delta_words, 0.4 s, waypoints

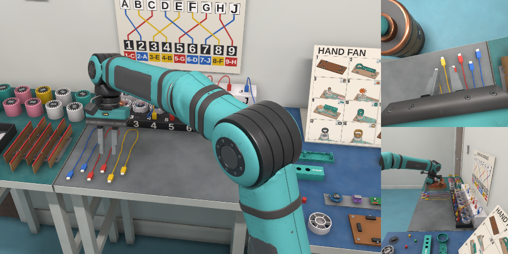R -229 723 877, -4 93 -37, -99 0 10, 24. Base. Camera 1607, 0 59 81, 100 0 0

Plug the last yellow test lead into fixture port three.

R right 2 down 37 near 22 tipnear 6 tipleft 1 B500500500
